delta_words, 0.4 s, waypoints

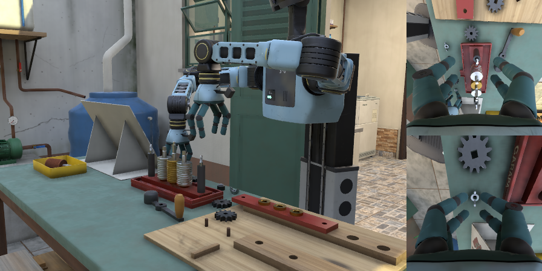R -93 316 1355, 0 100 0, -73 0 -69, 20, tips 19 -18 131, 19 18 131, -19 18 131, -19 -18 131. L 16 150 1061, -1 100 1, -74 0 -67, 64, tips 19 40 131, 19 -40 131, -19 -40 131, -19 40 131. Base. Camera 363, 0 15 99, 100 0 0

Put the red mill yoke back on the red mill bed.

R right 0t500500500i500500500m500501500r500500500 L right 117 down 56 near 101 cw 1 tipright 1 open 1t500500500i500500500m500501500r500500500 B500500500
